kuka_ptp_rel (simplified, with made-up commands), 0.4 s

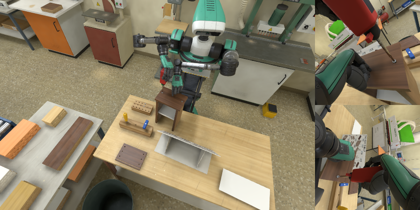R joints 100 62 -65 116 91 -76 -13, 452 -166 486, 36 -18 -91, 47 88 1, 36, tips 12 21 124, 27 69 125, 2 75 126, -12 61 121, -27 66 109. L joints 109 3 -102 104 -127 98 -65, 444 -91 334, 32 6 -95, -92 -23 -32, 0, tips 21 -44 80, 17 -51 125, 6 -44 75, -10 -40 66, -22 -39 60. Torso joints 355. Base. Camera 1208 30 1209, -58 -18 -80, -33 94 3

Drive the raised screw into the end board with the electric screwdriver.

R: PTP_REL {A1 -0.19, A2 1.02, A3 0.80, A4 0.95, A5 1.68, A6 0.57, A7 -1.26}
R: GRIP(21.6)
R: SET_index({index_x -0.5, index_y -0.8, index_z -1.0})
R: SET_ring({ring_x -0.2, ring_y -2.6, ring_z -1.0})
